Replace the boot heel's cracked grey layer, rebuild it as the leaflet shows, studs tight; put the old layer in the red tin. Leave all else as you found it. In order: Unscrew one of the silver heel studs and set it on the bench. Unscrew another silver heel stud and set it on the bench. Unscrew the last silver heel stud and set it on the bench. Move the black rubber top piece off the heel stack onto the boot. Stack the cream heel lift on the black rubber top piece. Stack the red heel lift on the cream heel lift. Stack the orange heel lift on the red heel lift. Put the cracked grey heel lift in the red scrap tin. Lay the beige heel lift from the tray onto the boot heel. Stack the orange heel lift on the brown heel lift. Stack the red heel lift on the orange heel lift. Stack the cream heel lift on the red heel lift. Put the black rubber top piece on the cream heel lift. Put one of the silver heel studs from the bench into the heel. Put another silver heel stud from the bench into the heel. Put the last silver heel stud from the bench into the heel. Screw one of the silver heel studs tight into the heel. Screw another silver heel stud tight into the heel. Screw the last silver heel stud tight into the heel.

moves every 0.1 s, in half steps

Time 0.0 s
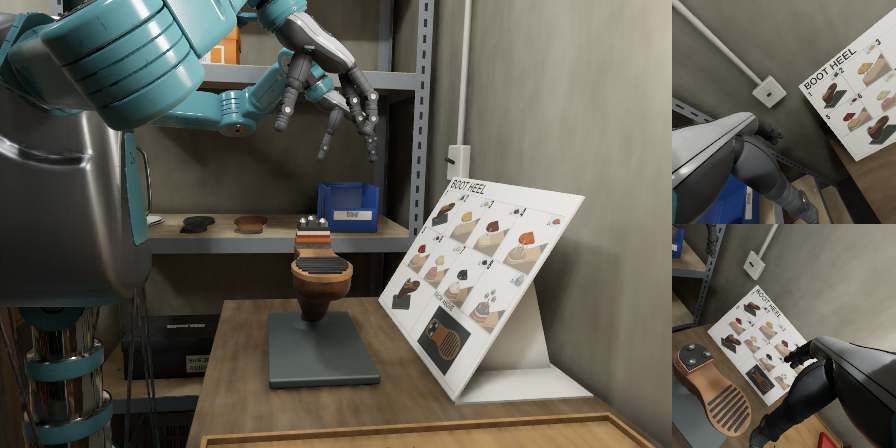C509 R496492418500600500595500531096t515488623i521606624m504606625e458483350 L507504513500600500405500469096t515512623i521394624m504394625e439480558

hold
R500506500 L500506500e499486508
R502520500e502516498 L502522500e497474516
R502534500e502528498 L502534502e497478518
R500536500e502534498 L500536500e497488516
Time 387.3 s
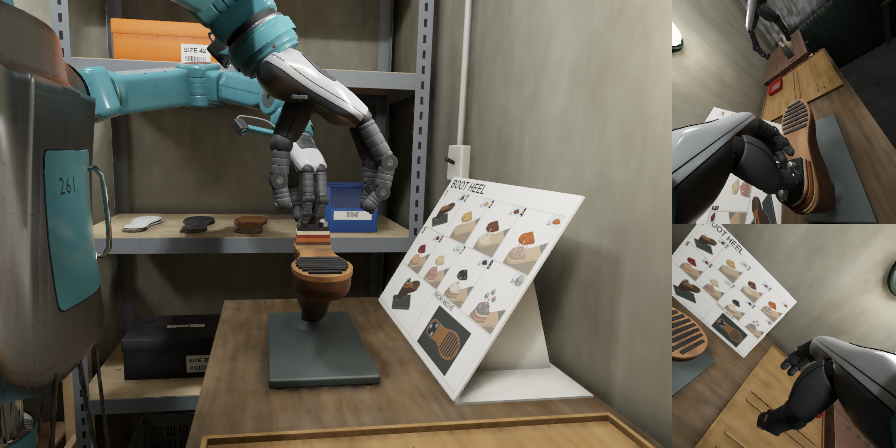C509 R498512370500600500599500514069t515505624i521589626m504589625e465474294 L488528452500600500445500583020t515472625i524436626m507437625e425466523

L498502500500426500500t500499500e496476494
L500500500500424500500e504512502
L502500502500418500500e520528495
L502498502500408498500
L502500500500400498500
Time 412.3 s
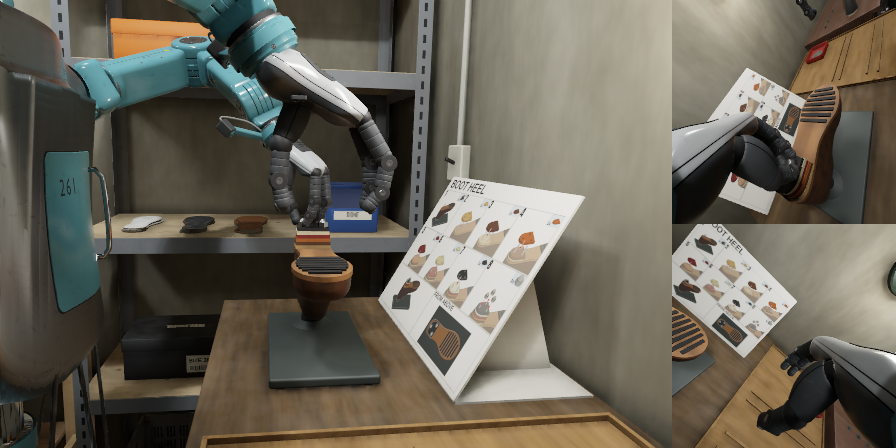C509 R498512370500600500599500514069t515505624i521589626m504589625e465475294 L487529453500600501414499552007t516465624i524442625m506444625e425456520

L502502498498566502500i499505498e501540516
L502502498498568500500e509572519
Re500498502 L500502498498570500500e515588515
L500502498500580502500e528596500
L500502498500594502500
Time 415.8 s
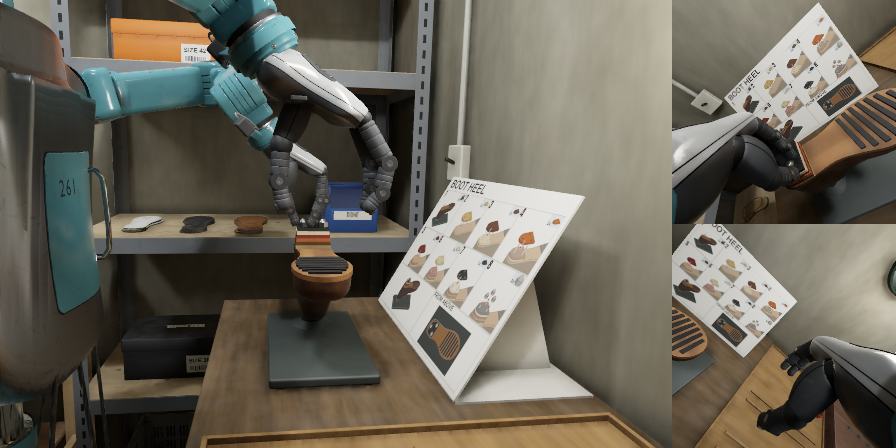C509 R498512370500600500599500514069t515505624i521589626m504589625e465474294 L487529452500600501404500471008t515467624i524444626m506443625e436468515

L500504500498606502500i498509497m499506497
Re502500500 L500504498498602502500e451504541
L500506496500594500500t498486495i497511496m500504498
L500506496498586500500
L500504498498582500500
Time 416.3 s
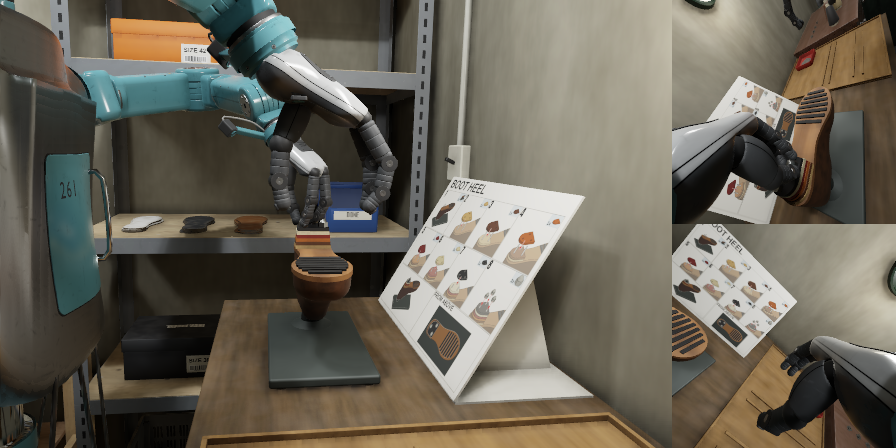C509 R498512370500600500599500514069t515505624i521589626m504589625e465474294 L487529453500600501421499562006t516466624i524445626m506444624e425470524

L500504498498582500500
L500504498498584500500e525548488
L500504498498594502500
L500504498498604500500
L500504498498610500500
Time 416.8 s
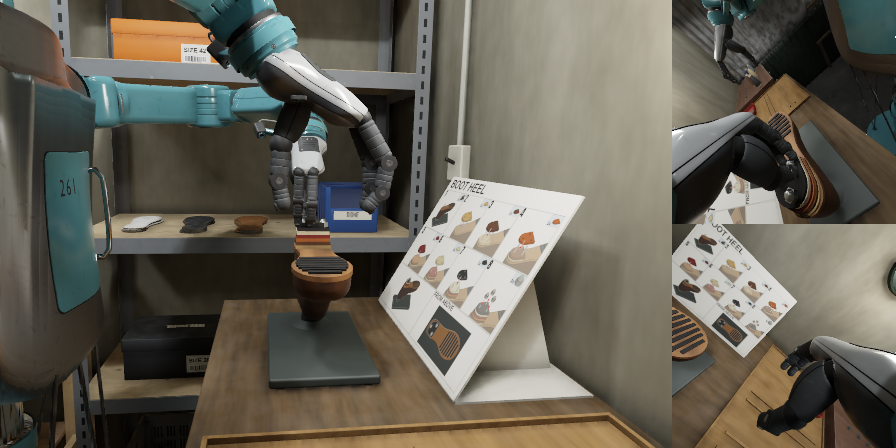C509 R498512370500600500599500514069t515505624i521589626m504589625e465474294 L487529453500600501481499598006t515465624i524445626m506444624e433480520

L500504498498610500500e568516431
L500504498498610500500
L500504498498604500500
L500504498500566500500
L498502498500526500500t495485495m500502499
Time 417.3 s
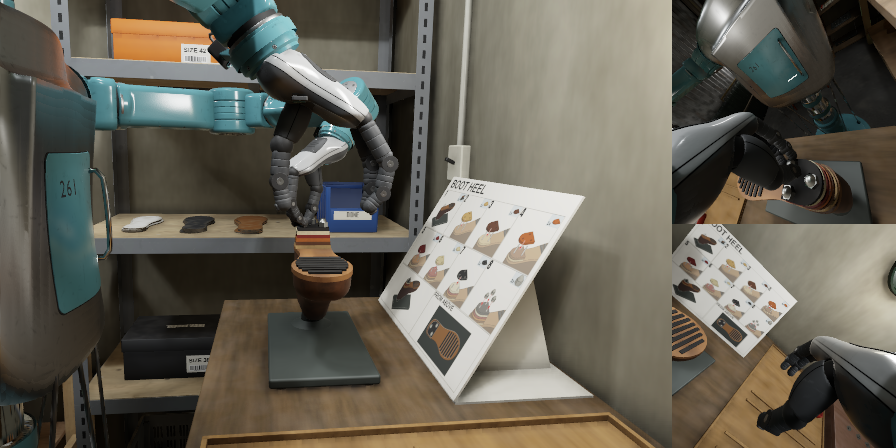C509 R498512370500600500599500514069t515505624i521589626m504589625e465474294 L487529452500600500570500571006t519466624i524444626m506445624e447483503

hold
hold
L498498498500486500500t496488496i498508497e495492510
L500496498500466500500t499496499i499503499m500501500
L500496498498438500500t501501500i500499500m500499500
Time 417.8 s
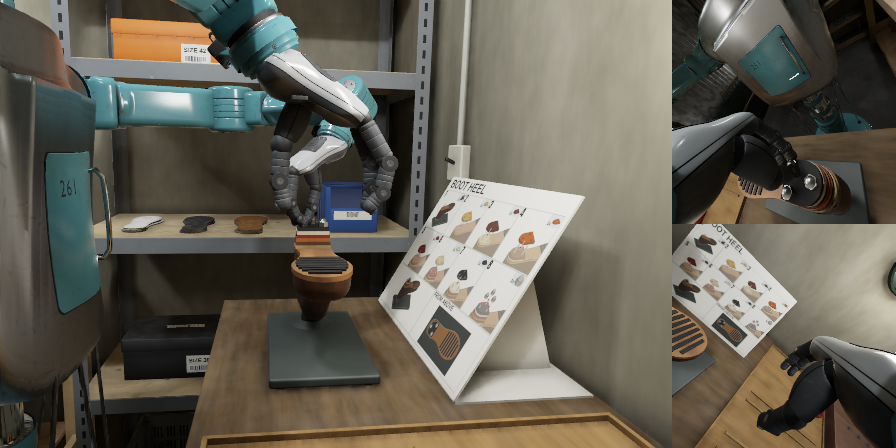C509 R498512370500600500599500514069t515505624i521589626m504589625e465474294 L487529452500600501563499577006t517466624i524444626m506445624e446482505

L500498500498416498500t501501500i500498500e448496567
L500500500498404498500t501501500i500497500m500498500
L500500500498402500500t501502500i500497500m500497500
L502500500498402500500t500504500i500494500m500494500e443476552
L502500502500402500500t499504500i500494500m500493501
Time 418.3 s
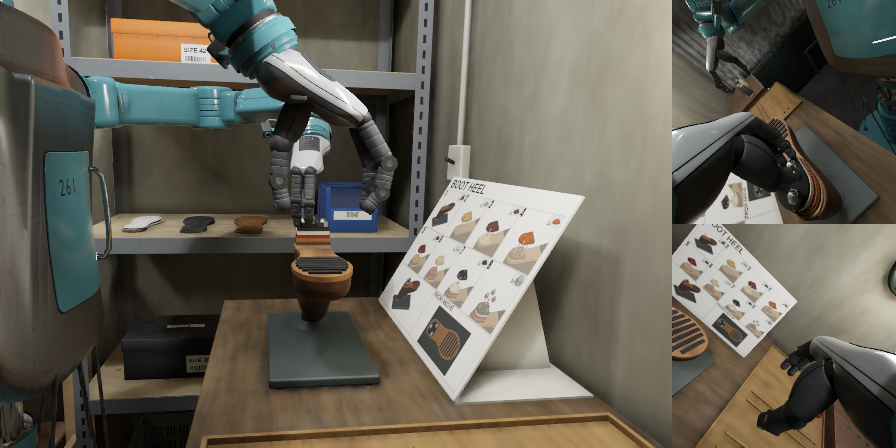C509 R498512370500600500599500514069t515505624i521589626m504589625e465474294 L487529452500600501484499599014t518470625i524440626m505441624e432479521

L500498500498408498500t498501500m501495501
L500498500498414498500
L500500500498418500500i500500499
Re502500500 L500500500500418500500t499499500e498490500
L500500500500416500500e513514491
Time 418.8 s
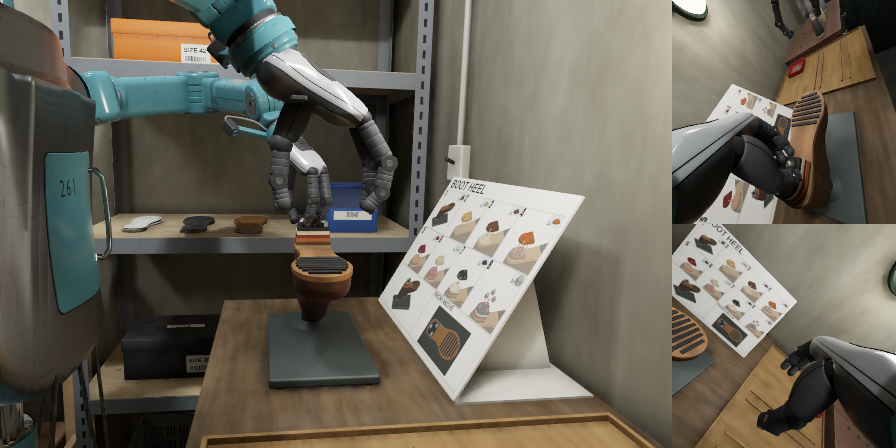C509 R498512370500600500599500514069t515505624i521589626m504589625e465474294 L487529452499600501419499558020t516471625i524436625m506436625e425472525

Re498502500 L502498500500408500500
L504498502500410498500t500495500i500503500m500504500
L504506502500430498500t500494499i500504500m500505500
L502510504i500504500
L498510502500532502500t500497500i500504500m500504500
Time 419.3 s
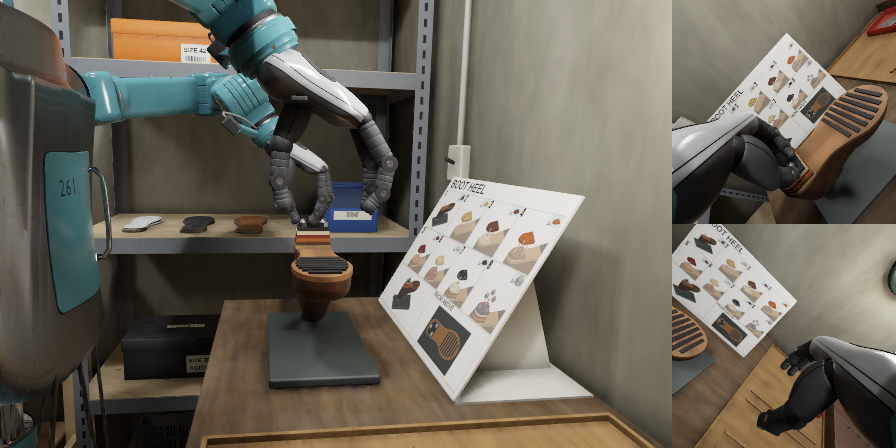C509 R498512370500600500599500514069t515505624i521589626m504589625e465474294 L488528452501600500400501500012t515467624i524439625m507440625e433473519

L498510502500582504500t500501500i500504500m499505500
L498510502500596504500t499501500i500504500e460506533
L500508502500592502500i500504500m500499500e475498518
L500504500498588500500t499496499i499501500m500501500
L498504498496584500500t501489497i499502499m500503499
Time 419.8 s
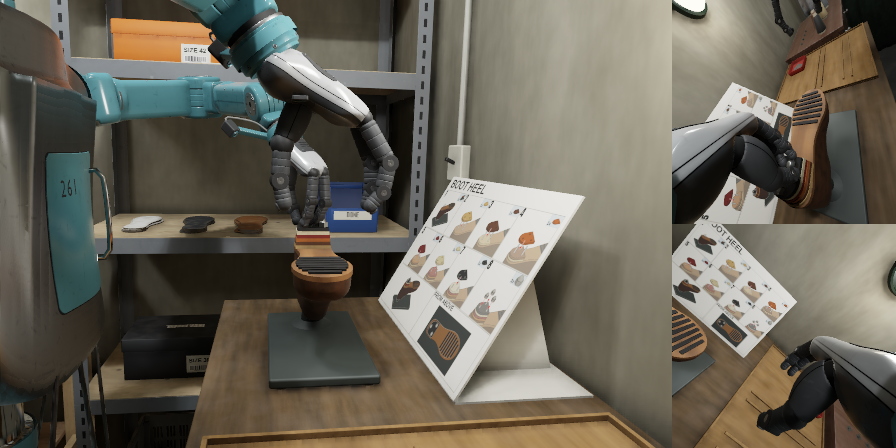C509 R498512370500600500599500514069t515505624i521589626m504589625e465474294 L488529452500600501428499569010t516468625i524443626m506443625e425474525

L500504498498584500500t501483495i499505497m500506497e519546491
L500504498500594502500t501484495i499507497m500507497
L500502498498606502500
L500502498498612502500i498507498m499508497
L498502498498614500500
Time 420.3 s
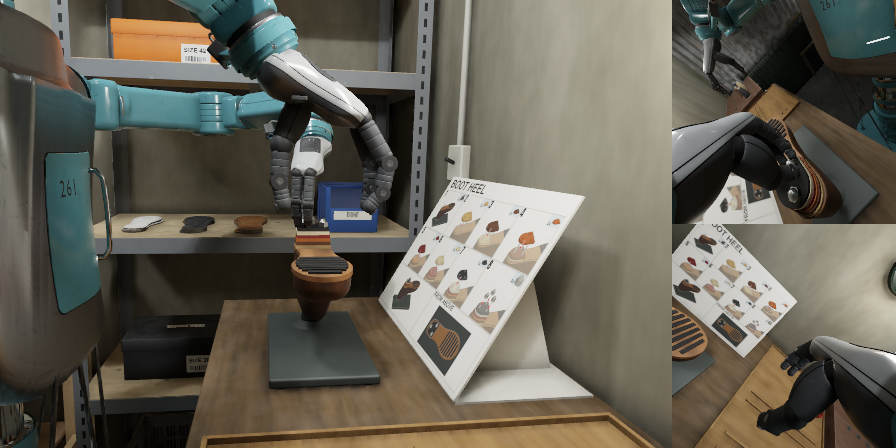C509 R498512370500600500599500514069t515505624i521589626m504589625e465474294 L487529453500600501497499600007t517466624i524443625m506443625e436484517

L498502498498614500500
L498502498498608502500e561494418
L498502498498572502500
L500502498498530500500t496485495m501505497
hold
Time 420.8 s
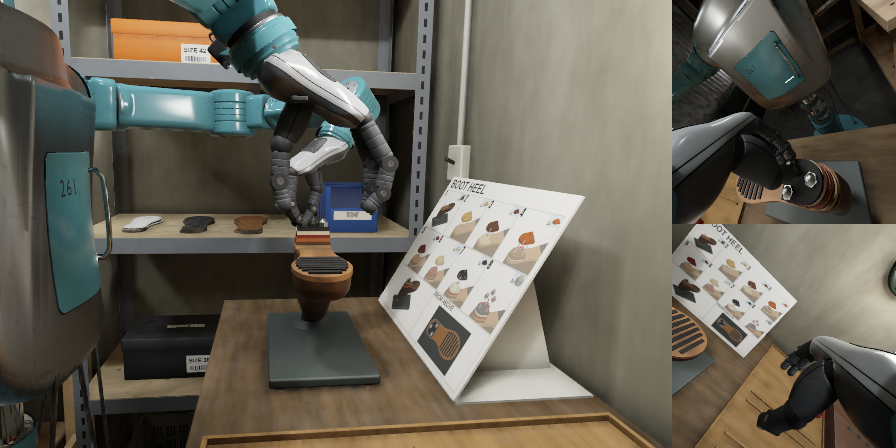C509 R498512370500600500599500514069t515505624i521589626m504589625e465474294 L487529452500600500572500570006t520466624i523443625m506445625e448484502

hold
L498498498500486500500t495488496i499506498m500504498
L498494498500466500500t498495499i500502499m500502499
L498494500498438500500t500501500i500499500m499500500e463496552
L500498500498414500500m500499500
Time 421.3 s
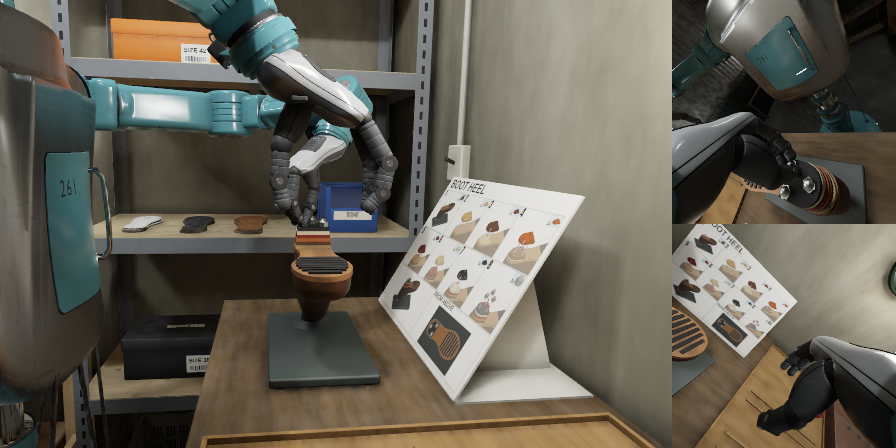C509 R498512370500600500599500514069t515505624i521589626m504589625e465474294 L487529452500600501553499585008t519467625i524443625m506444625e444484508

L502498500498404500500t501501500i500497501m500498500
L502498500498402498500t501502500i500497500m500498500e438488564
L502500500498400498500t501504500i500495500m500497500
L500500500498400498500
L502498500496406498500t498501500i500497500m500495500e458466531
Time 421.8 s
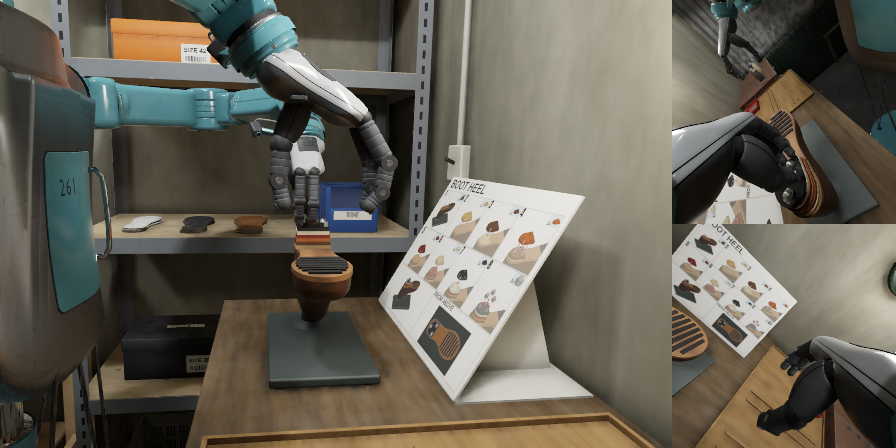C509 R498512370500600500599500514069t515505624i521589626m504589625e465474294 L487529452500600502475498597015t520470625i524438625m506440625e429480523

L502498500496412498500t496500500
L500498500498414500500i500499500
L500498500498414500500t497500500e500494498
L500500500500412500500
L502500500500406500500
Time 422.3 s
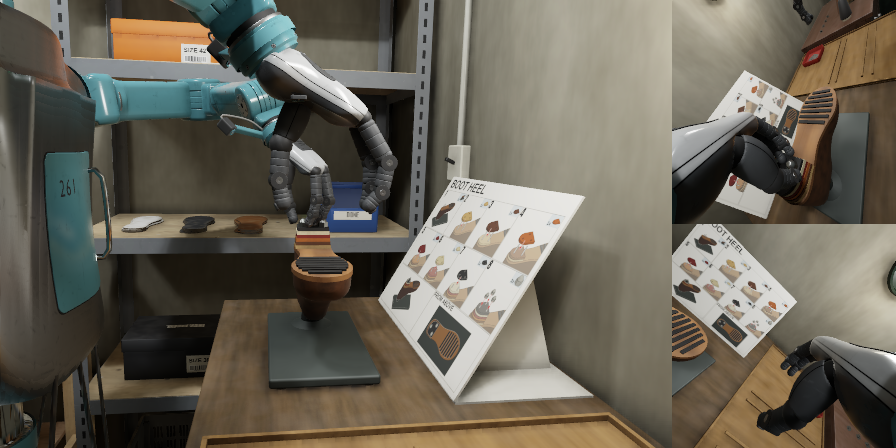C509 R498512370500600500599500514069t515505624i521589626m504589625e465474294 L487529452499600500413499549019t516471625i524436625m506436625e426475524

L502502500500412498500t499494500i500505500m500505500
L504506506500434498500
L502510504500480500500t500494500i500505500m500504501
L500510502500546502500t500499500i500506500m500504501
L498510502500588504500i500505500m500504500e456506535
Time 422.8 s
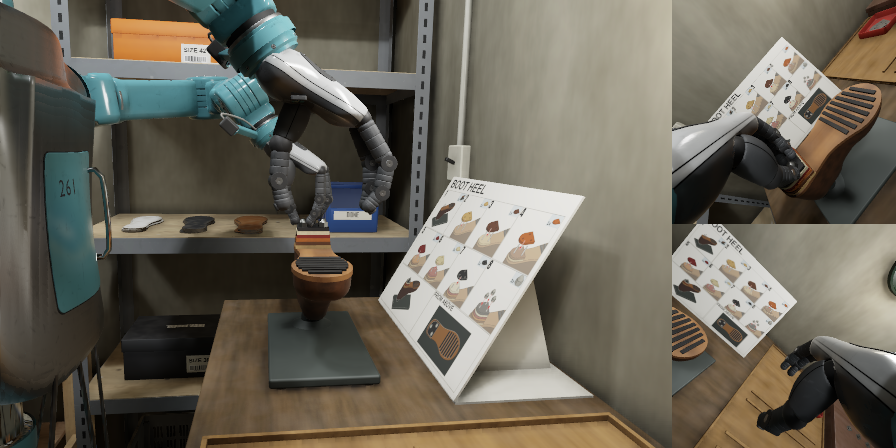C509 R498512370500600500599500514069t515505624i521589626m504589625e465474294 L487528452501600500400501505010t515467625i524441626m506442625e430475522

L500508502500598504500i500506500m500499500e462498529
L500508498498594502500t499494498i499503499m500501499
L500506498498590500500t500489497i499505498m500503499
L500504500498588500500t500488497
L500504500498590502500t499488497i499504498m500505498e525520484
